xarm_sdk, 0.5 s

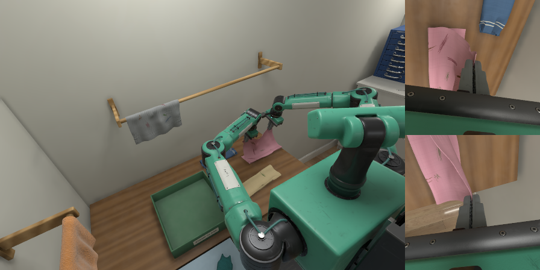R 691 -363 932, 28 1 -96, 96 1 28, 2. L 686 -171 928, 28 -1 -96, 96 0 28, 2. Base. Camera -105 431 1730, 74 -30 -60, -46 -88 -13
right.set_servo_cartesian([691.4, -363.3, 931.8, 163.7, -0.3, 90.6])
right.set_gripper_position(14)
left.set_servo_cartesian([686.0, -171.1, 928.2, 163.6, 0.6, 89.8])
left.set_gripper_position(14)
base.move(0.0, 0.0, 0.0)

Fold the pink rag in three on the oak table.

right.set_servo_cartesian([714.9, -363.5, 898.4, 164.2, -0.4, 90.6])
right.set_gripper_position(22)
left.set_servo_cartesian([709.4, -171.6, 894.7, 164.5, 0.5, 89.8])
left.set_gripper_position(23)
